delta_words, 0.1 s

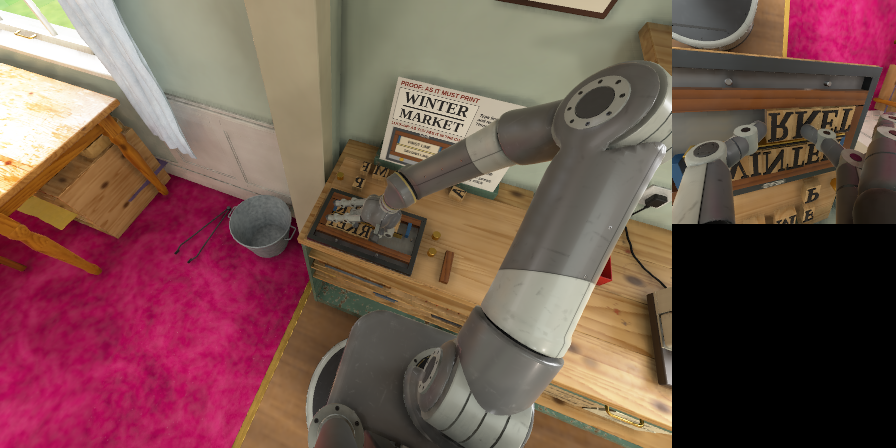R 96 823 455, -27 96 11, -89 -29 35, 45, tips 0 -36 176, 30 122 160, 0 33 178, -30 120 161. Base. Camera 878, 0 87 50, 100 0 0

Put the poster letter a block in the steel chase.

R right 1 up 5 near 1 open 1t500500500i500503497m500500500r500505496 B500500500
